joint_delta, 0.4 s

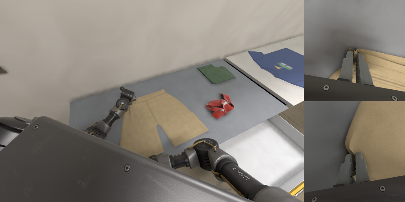R joints 38 -10 -123 98 -9 -67 77, 148 192 818, 22 54 -81, 93 -37 0, 7. L joints 11 16 -13 88 15 -81 40, 540 383 818, 31 29 -91, 68 -73 0, 8. Torso joints 866. Base. Head 20 54. Camera 116 24 1552, 55 20 -81, 34 -94 0

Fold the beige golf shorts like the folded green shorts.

R476545599574415471494501 L505514483538504469499497 B500500500 E499500
